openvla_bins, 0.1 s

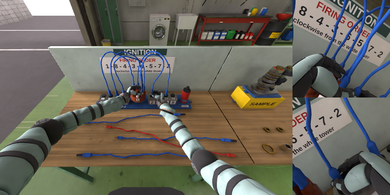R 44 -29 764, -77 -29 57, 62 -56 56, 11, tips 15 29 104, 18 52 105, 3 53 105. L -33 -46 707, 93 -3 37, 28 72 -64, 35, tips 13 -15 105, 18 -63 105, 4 -63 106. Base. Head 0 38. Camera 610, 0 -71 -70

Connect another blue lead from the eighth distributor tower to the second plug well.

128 127 127 128 128 128 2 128 128 128 128 128 128 128 128 128 128 128 128 128 128 128 112 128 128 128 128 128 128 128 128 128 128 128 128 128 128
